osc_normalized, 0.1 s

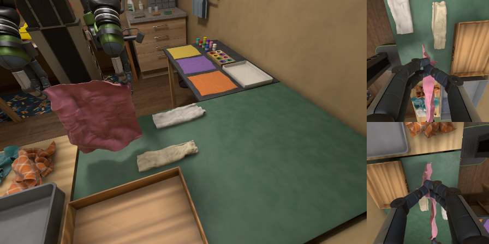R 585 83 344, 3 0 -100, -100 1 -3, 0, tips 0 -5 145, 12 0 146, -12 5 148. L 587 311 341, 3 0 -100, 99 -15 3, 0, tips 0 0 143, 12 -5 147, -12 2 146. Base. Camera 1090 342 600, -68 21 -70, 33 94 -4

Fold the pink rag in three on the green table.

[0.029, 0.005, -0.011, -0.004, -0.020, 0.000, 1.00, 0.000, 0.000, 0.000, 0.000, 0.000, 0.000, 0.000, 0.000, 0.000, 0.030, 0.000, -0.021, -0.003, -0.024, 0.000, 1.00, 0.000, 0.000, 0.000, 0.000, 0.000, 0.000, 0.000, 0.000, 0.000, 0.000, 0.000, 0.000]
